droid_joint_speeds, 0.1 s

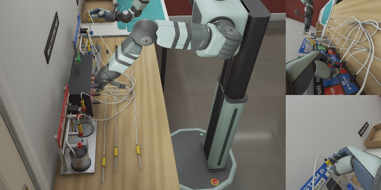R joints 95 52 16 81 -59 43 16, 623 -425 230, 89 46 0, 46 -89 -1, 7, tips 12 29 104, 19 49 105, 5 49 105, -9 36 47. L joints 107 4 10 82 -27 -6 -89, 563 54 99, 33 0 -94, -5 100 -1, 0, tips 14 -33 103, 13 -52 106, 6 -36 55, -8 -32 49. Torso joints 834. Base. Camera 437 1113 1039, -6 -73 -68, -100 7 1

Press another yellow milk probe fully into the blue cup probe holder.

[0.00, 0.00, 0.00, 0.00, 0.00, 0.00, 0.00, 1.00, 0.000, 0.000, 0.000, 0.000, 0.000, 0.000, 0.000, 0.000, 0.000, 0.000, 0.000, 0.000, -0.01, 0.00, 0.00, -0.05, 0.00, -0.03, 0.02, 1.00, 0.000, 0.000, 0.000, 0.000, 0.000, 0.000, 0.000, 0.000, 0.000, 0.000, 0.000, 0.000, 0.000, 0.000, 0.000, 0.00]
